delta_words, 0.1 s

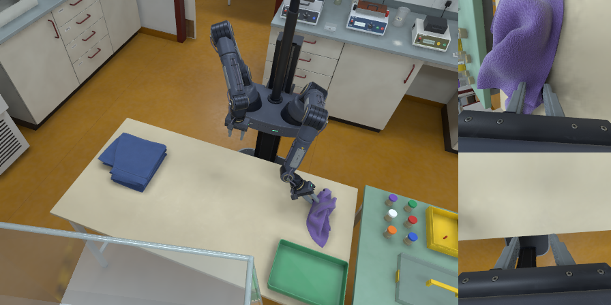R 88 1176 1072, -1 100 0, -94 -1 33, 50. L 488 1376 831, 70 67 -26, -63 74 23, 28. Base. Camera 1410, 4 77 63, 100 -5 0

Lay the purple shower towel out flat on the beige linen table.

R right 0 L right 0 tipaway 0 close 7 B500500500
